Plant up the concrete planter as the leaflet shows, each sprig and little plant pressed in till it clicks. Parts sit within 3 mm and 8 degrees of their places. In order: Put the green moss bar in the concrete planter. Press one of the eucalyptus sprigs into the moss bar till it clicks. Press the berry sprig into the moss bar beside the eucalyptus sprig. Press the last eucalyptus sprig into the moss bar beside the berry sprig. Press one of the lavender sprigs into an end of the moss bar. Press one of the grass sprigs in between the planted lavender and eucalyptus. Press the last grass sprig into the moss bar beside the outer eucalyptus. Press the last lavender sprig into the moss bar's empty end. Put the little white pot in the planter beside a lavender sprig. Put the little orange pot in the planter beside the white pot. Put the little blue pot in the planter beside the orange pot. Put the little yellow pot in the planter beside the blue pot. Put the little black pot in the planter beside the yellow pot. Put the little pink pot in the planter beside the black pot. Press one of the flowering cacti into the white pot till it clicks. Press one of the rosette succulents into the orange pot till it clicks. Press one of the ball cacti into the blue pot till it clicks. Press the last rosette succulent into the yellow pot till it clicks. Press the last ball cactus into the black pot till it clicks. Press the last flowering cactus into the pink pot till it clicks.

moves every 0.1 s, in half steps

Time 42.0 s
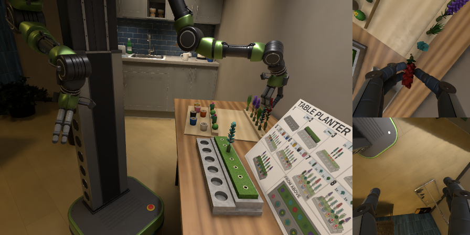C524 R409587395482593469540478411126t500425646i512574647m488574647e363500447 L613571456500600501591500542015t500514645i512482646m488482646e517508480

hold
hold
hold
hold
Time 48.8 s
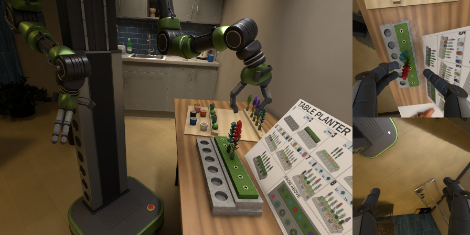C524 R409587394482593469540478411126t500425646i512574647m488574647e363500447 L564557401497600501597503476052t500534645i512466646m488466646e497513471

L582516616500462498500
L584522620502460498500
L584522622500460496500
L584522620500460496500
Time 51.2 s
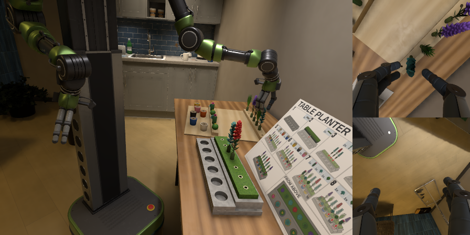C524 R409587395482593469540478411126t500425646i512574647m488574647e363500447 L615581470499600500585501552042t500530646i512471646m488471647e518508484

L498556500t500495500i500505500m500505500
L498536500t500495500i500505500m500505500
Lt500495500i500505500m500505500
Lt500495500i500505500m500505500
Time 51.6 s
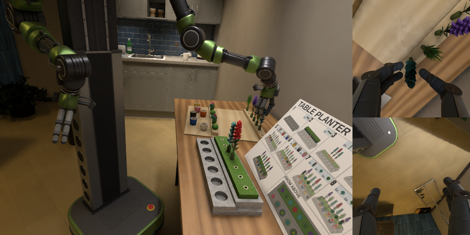C524 R409587395482593469540478411126t500425646i512574647m488574647e363500447 L615587470500600500585500553030t500524646i512477646m488477646e520507484

Lt500495500i500505500m500505500
Lt500495500i500505500m500505500
Lt500495500i500505500m500505500
Lt500495500i500505500m500505500
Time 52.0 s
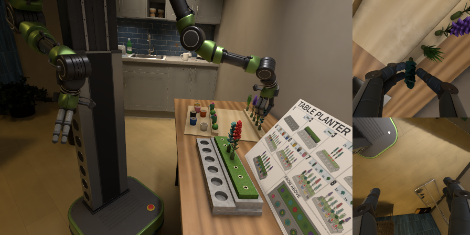C524 R409587395482593469540478411126t500425646i512574647m488574647e363500447 L615587470500600500585500553020t500519646i512482647m488482647e520507484

Lt500499500i500505500m500505500
Lt500495498i500503499m500503499
Lt500486494i500509496m500509496
L498490502t500477489i500515493m500515493
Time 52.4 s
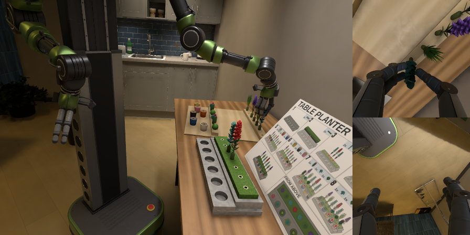C524 R409587395482593469540478411126t500425646i512574647m488574647e363500447 L615587470500600500585500552017t500517645i512483646m488483646e520507484

L498478502t500477489i500517493m500517493
L498466500m500517493
L498456500
L498452500
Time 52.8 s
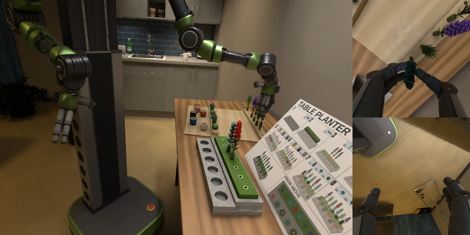C524 R409587395482593469540478411126t500425646i512574647m488574647e363500447 L615582470500600500585500552015t500516644i512484646m488483646e519508484

L498452500
L498464500
hold
hold
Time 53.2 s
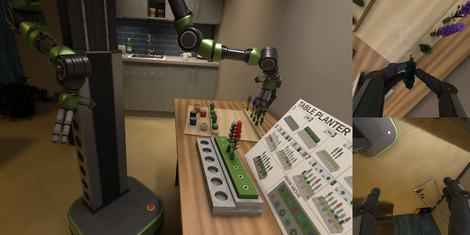C524 R409587395482593469540478411126t500425646i512574647m488574647e363500447 L615577470500600500585500552015t500516644i512484646m488483646e518508484

hold
hold
L486488482
L472478462
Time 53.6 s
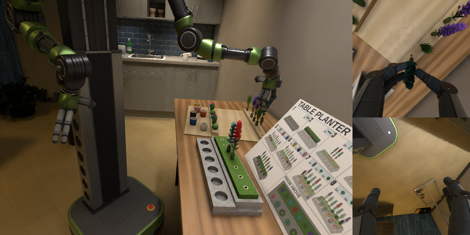C524 R409587395482593469540478411126t500425646i512574647m488574647e363500447 L614576469500600500585500553015t500516644i512484646m488483646e517509484

L452464432500502500500
L438452410500504502500
L430444394
L426442388500504502500
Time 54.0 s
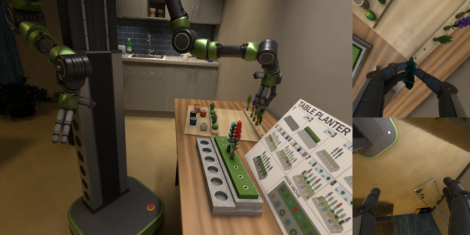C524 R409587395482593469540478411126t500425646i512574647m488574647e363500447 L605569454500600500586500551015t500516644i512484646m488483646e512511481

L424440386500504502500
L424442386498506504500
L422442386498506504500
L424440386498506504500
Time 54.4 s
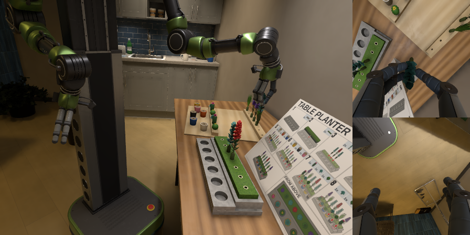C524 R409587395482593469540478411126t500425646i512574647m488574647e363500447 L593560435499600500587501548015t500516644i512484646m488483646e507511477

L424440384498506502500t500480491i500517493m500518493
L424440384498506502500
L424440384500506502500
L424440386500506504500
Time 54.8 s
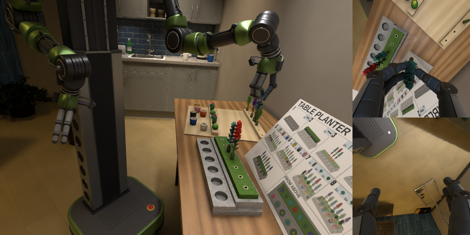C524 R409587395482593469540478411126t500425646i512574647m488574647e363500447 L581550416498600500589502546015t500516644i512484646m488483646e506510470

L422442386500506504500
L422446384498506504500
L420454382498506502500
L420466382
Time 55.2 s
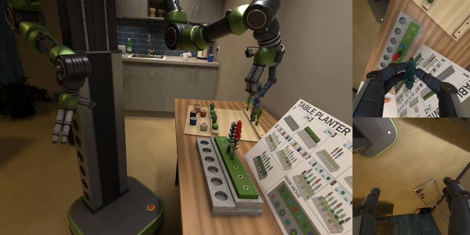C524 R409587394482593469540478411126t500425646i512574647m488574647e363500447 L568542397497600499590503543015t500516644i512484646m488483646e505506460

L424490386
L430520396500502502500
L448562424
L468598454
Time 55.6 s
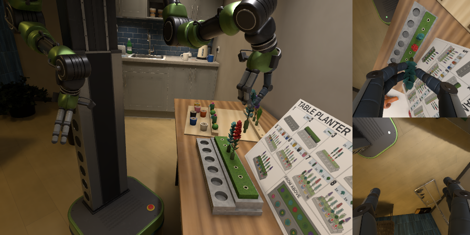C524 R409587394482593469540478411126t500425646i512574647m488574647e363500447 L559545382496600500591503542015t500516644i512484646m488483646e504502450

L484624482
L494630496
L496614502
L498588502
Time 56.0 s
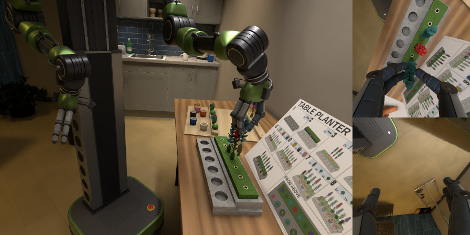C524 R409587394482593469540478411126t500425646i512574647m488574647e363500447 L557567379496600500591504542015t500516644i512484646m488483646e503501448

L498552502
L498526502
hold
hold
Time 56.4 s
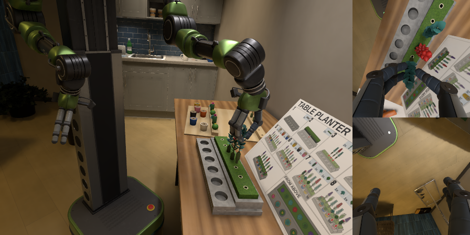C524 R409587394482593469540478411126t500425646i512574647m488574647e363500447 L557572379496600500591504542015t500516644i512484646m488483646e503501448

hold
hold
hold
L500498502
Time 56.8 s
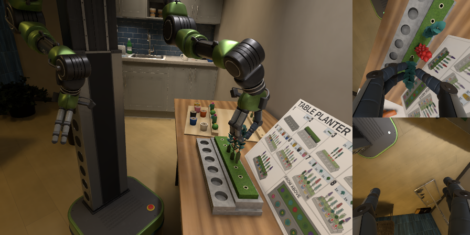C524 R409587394482593469540478411126t500425646i512574647m488574647e363500447 L557572379496600499591504541015t500516644i512484646m488483646e503501448

L502498504
hold
hold
hold
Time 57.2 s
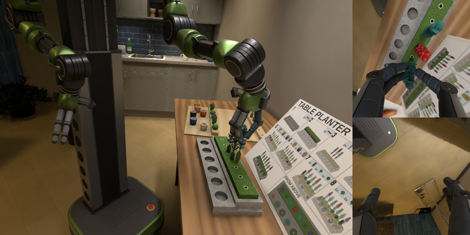C524 R409587394482593469540478411126t500425646i512574647m488574647e363500447 L557572379496600499591504541015t500516644i512484646m488483646e503501448

hold
L498502502
L498506502498500498500
L500510502
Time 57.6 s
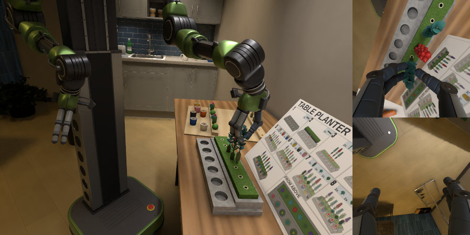C524 R409587394482593469540478411126t500425646i512574647m488574647e363500447 L557572379496600499591504541015t500516644i512484646m488483646e503501448

L500510504
L500510504498500500500
L500510504t500481492i500518492m500518492
L500512504
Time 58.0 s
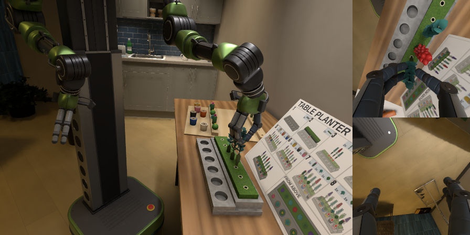C524 R409587394482593469540478411126t500425646i512574647m488574647e363500447 L557574380497600498591504541015t500516644i512484646m488484646e503501448

L500512502
L498512502
L498514502
L498514502
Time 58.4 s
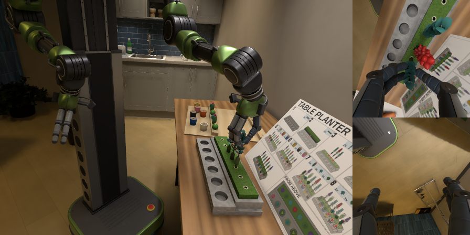C524 R409587394482593469540478411126t500425646i512574647m488574647e363500447 L557577380496600498591504541015t500516644i512484646m488484646e504501448

L500514502
L500514502
L500514502
L500512502
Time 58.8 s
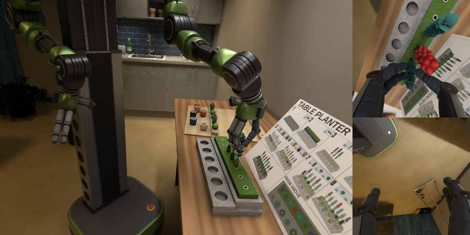C524 R409587394482593469540478411126t500425646i512574647m488574647e363500447 L557579380496600498591504541015t500516644i512484646m488484646e504500447

L500512502
L498514502
L498516502
L498522504
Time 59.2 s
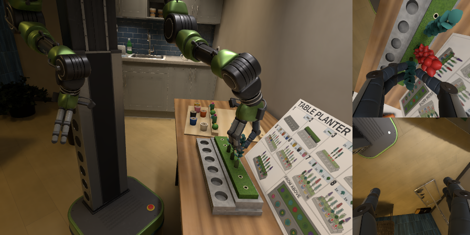C524 R409587395482593469540478411126t500425646i512574647m488574647e363500447 L557580379497600498591504541015t500516644i512484645m488484646e504499447

L498526504
L502500500500500500500
Lt500479490i500516494m500516494
hold
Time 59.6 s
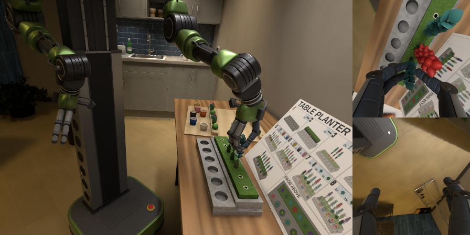C524 R409587395482593469540478411126t500425646i512574647m488574647e363500447 L557580379497600498591504541015t500516644i512484645m488484646e505499446

hold
hold
L498500502
Lt500483493i500514495m500514495
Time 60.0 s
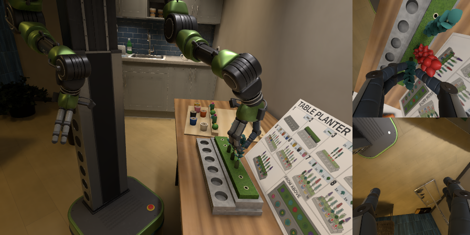C524 R409587395482593469540478411126t500425646i512574647m488574647e363500447 L558580379497600498591504541015t500516644i512484646m488483646e504499446

Lt500493498i500505499m500506499
L500496502t500501500i500499500m500499500
L500476502t500502500i500498500m500498500
L500450504t500503500i500497500m500497500
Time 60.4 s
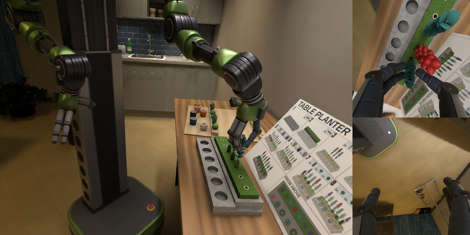C524 R409587394482593469540478411126t500425646i512574647m488574647e363500447 L558578379497600498591504541020t500518645i512481646m488481646e504500447

L502414510500500498500t500503500i500497500m500496500
L506390522t500512500i500488500m500489500
L520390550t500515501i500483500m500486500
L534402580502500500500t500513501i500487500
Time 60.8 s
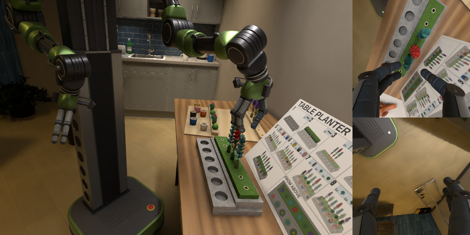C524 R409587394482593469540478411126t500425646i512574647m488574647e363500447 L560562383498600498591503541044t500530645i512468646m488470647e502503452

L548428610502500500500i500494500m500493500
L556452626
L561472634502498498500t500502500
L563484638
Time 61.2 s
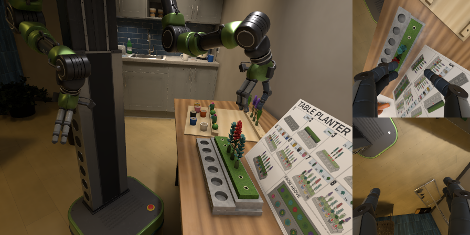C524 R409587395482593469540478411126t500425646i512574647m488574647e363500447 L569554403498600498591502542053t500535646i512465646m488466647e502509463

L563494638502496498500
L563500638502496498500
L563502636502494498500
L563502636502494498500
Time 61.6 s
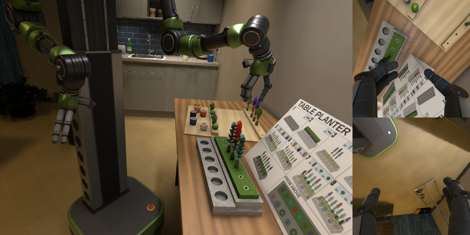C524 R409587395482593469540478411126t500425646i512574647m488574647e363500447 L579554425499600499590502544053t500536646i512465646m488466647e501512474

L561504636502494498500
L561504638502492498500
L561504638502492498500
L561504638502492498500
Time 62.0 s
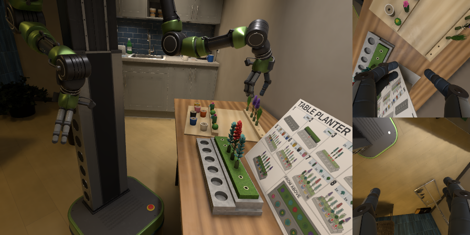C524 R409587395482593469540478411126t500425646i512574647m488574647e363500447 L589555447499600499588501548053t500536646i512465646m488466647e501514482

L561504638502494498500
L563504636502494498500
L563504636500494498500
L563504636500494498500
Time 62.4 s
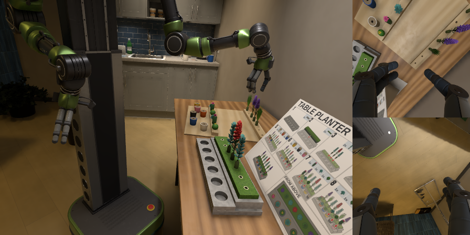C524 R409587395482593469540478411126t500425646i512574647m488574647e363500447 L598556466500600499587501550053t500536646i512465646m488466647e503514487

L561506636500494498500
L561510636
L561514636502496498500
L561520634
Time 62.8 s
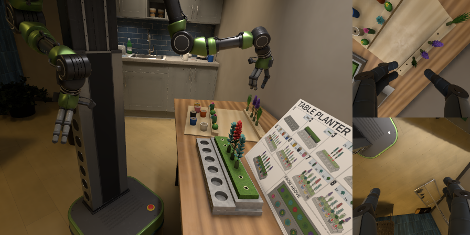C524 R409587395482593469540478411126t500425646i512574647m488574647e363500447 L610558491500600499585501553053t500536646i512465646m488466647e509513492

L559530630
L554542620
L540550592
L524552560
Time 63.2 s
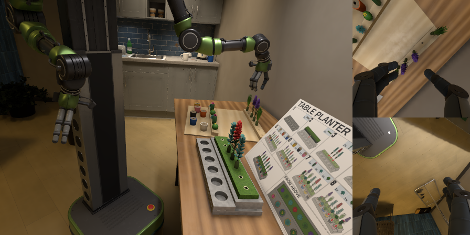C524 R409587395482593469540478411126t500425646i512574647m488574647e363500447 L619565509500600499585500553053t500536646i512465646m488466647e517510497

L510538530
L502520512
hold
hold
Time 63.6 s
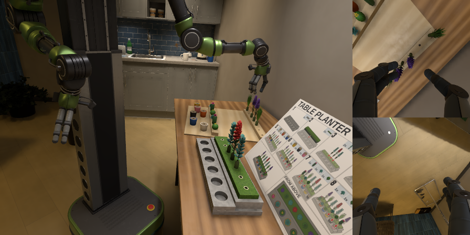C524 R409587395482593469540478411126t500425646i512574647m488574647e363500447 L620569512500600500585500553053t500536646i512465646m488466647e518509498

L498498500500500500500
L498498500
hold
L498508498t500495500i500505500m500505500
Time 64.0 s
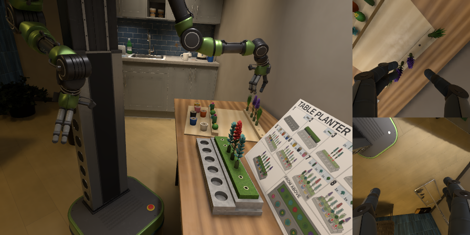C524 R409587395482593469540478411126t500425646i512574647m488574647e363500447 L620569512500600500585500553053t500536646i512465646m488466647e518509498

L498524498
L498544496t500495500i500505500m500505500
L498564498t500495500i500505500m500505500
L498570498t500494500i500505500m500505500
